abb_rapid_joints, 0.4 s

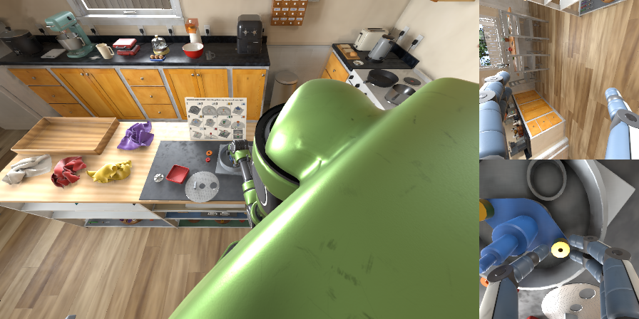R joints 40 -1 98 12 -58 162, 432 -492 74, 0 0 -100, -91 42 0, 27, tips 0 -23 145, 12 22 146, -12 21 147. L joints 30 -17 140 0 -107 0, 408 408 266, 71 41 -57, -49 -28 -82, 126, tips 0 75 145, 12 -74 147, -12 -74 147. Torso joints 768. Base. Head -54 56. Camera 74 -58 922, 33 -45 -83, -81 -59 0
T_ROB_R: MoveAbsJ [40.1,-1.2,98.0,11.8,-58.2,161.9], vmax, fine, tool0;
T_ROB_R: g_MoveTo 26.9;
T_ROB_R: Set_thumb [0.0,-22.6,145.3];
T_ROB_R: Set_index [11.5,21.5,146.3];
T_ROB_R: Set_middle [-11.5,21.4,146.7];
T_ROB_L: MoveAbsJ [29.7,-17.5,139.7,-0.1,-106.9,0.2], vmax, fine, tool0;
T_ROB_L: g_MoveTo 126.1;
T_ROB_L: Set_thumb [0.0,75.2,145.4];
T_ROB_L: Set_index [11.5,-74.1,146.5];
T_ROB_L: Set_middle [-11.5,-74.1,146.5];
Set_torso [768.3];
Set_base [0.0,0.0,0.0];
Set_head [-53.8,55.8];

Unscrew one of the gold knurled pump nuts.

T_ROB_R: MoveAbsJ [40.5,-1.0,97.7,13.8,-58.8,158.5], vmax, fine, tool0;
T_ROB_R: g_MoveTo 15.9;
T_ROB_R: Set_thumb [0.0,-16.3,145.3];
T_ROB_R: Set_index [11.5,16.3,146.3];
T_ROB_R: Set_middle [-11.5,14.7,146.7];
